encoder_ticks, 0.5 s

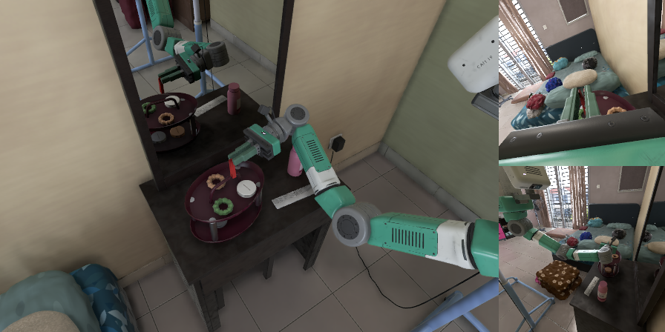R joints -26 49 36 69 61 -107 -64, 583 285 270, -10 99 -12, 99 8 -13, 12. Torso joints 31. Base. Camera 73 566 908, 55 -36 -75, -53 -85 1
1758,2606,2457,2828,2737,834,1319,12,31,0,0,2048

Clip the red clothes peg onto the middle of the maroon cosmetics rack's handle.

1808,2683,2404,2641,2733,816,1133,10,31,0,0,2048
